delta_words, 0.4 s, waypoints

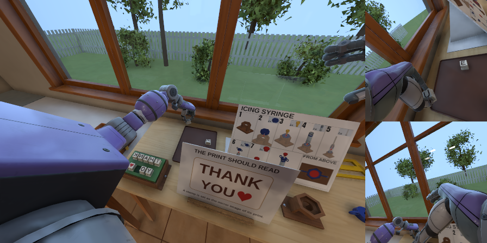R 268 68 209, -74 52 43, 29 -33 90, 96, tips 15 -12 123, 21 106 124, 4 106 125, -13 107 122. L 34 466 557, 0 100 1, -92 0 -39, 8, tips 15 -31 124, 15 -63 125, 7 -45 63, -10 -43 56. Base. Camera 560, 0 65 76, 100 0 0

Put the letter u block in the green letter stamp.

R right 0 tipaway 0 L left 60 up 13 near 35 tipaway 11 ccw 5 tipleft 5 close 8t504471488i506528488m500500500r500501501 B500500500
